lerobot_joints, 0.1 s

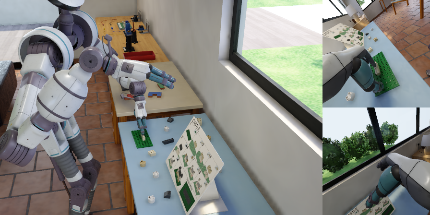R joints 19 61 31 126 -110 72 -111, 572 -440 629, 48 63 -61, 85 -52 14, 119, tips 21 -14 152, 30 130 154, 6 130 155. L joints 14 59 -43 126 52 -42 -19, 377 151 47, 6 -5 -100, -40 91 -6, 45, tips 21 -13 153, 21 -101 155, 9 -54 93. Torso joints 546. Base. Camera 771 -1631 1135, -13 88 -46, 99 15 0
{"right_j1.pos": 18.9, "right_j2.pos": 60.9, "right_j3.pos": 31.5, "right_j4.pos": 126.2, "right_j5.pos": -109.6, "right_j6.pos": 72.1, "right_j7.pos": -110.6, "right_grip.pos": 100, "right_thumb_x.pos": 21.3, "right_thumb_y.pos": -13.6, "right_thumb_z.pos": 151.9, "right_index_x.pos": 29.9, "right_index_y.pos": 129.6, "right_index_z.pos": 153.6, "right_middle_x.pos": 5.7, "right_middle_y.pos": 130.2, "right_middle_z.pos": 154.5, "left_j1.pos": 14.3, "left_j2.pos": 58.6, "left_j3.pos": -43.2, "left_j4.pos": 126.0, "left_j5.pos": 51.7, "left_j6.pos": -42.2, "left_j7.pos": -19.0, "left_grip.pos": 37, "left_thumb_x.pos": 21.2, "left_thumb_y.pos": -12.6, "left_thumb_z.pos": 152.9, "left_index_x.pos": 20.6, "left_index_y.pos": -100.8, "left_index_z.pos": 154.5, "left_middle_x.pos": 8.5, "left_middle_y.pos": -54.4, "left_middle_z.pos": 92.6, "t1.pos": 546.2, "forward.pos": 0.0, "left.pos": 0.0, "turn_left.pos": 0.0}

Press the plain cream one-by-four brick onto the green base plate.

{"right_j1.pos": 19.3, "right_j2.pos": 61.1, "right_j3.pos": 31.5, "right_j4.pos": 126.1, "right_j5.pos": -109.5, "right_j6.pos": 72.1, "right_j7.pos": -110.5, "right_grip.pos": 100, "right_thumb_x.pos": 21.2, "right_thumb_y.pos": -13.5, "right_thumb_z.pos": 151.9, "right_index_x.pos": 30.0, "right_index_y.pos": 129.5, "right_index_z.pos": 153.6, "right_middle_x.pos": 5.7, "right_middle_y.pos": 130.2, "right_middle_z.pos": 154.5, "left_j1.pos": 15.5, "left_j2.pos": 57.4, "left_j3.pos": -43.7, "left_j4.pos": 126.0, "left_j5.pos": 49.4, "left_j6.pos": -46.7, "left_j7.pos": -17.3, "left_grip.pos": 40, "left_thumb_x.pos": 21.2, "left_thumb_y.pos": -12.9, "left_thumb_z.pos": 153.0, "left_index_x.pos": 22.6, "left_index_y.pos": -106.9, "left_index_z.pos": 155.5, "left_middle_x.pos": 8.5, "left_middle_y.pos": -54.6, "left_middle_z.pos": 92.2, "t1.pos": 545.2, "forward.pos": 0.0, "left.pos": -0.1, "turn_left.pos": 0.0}
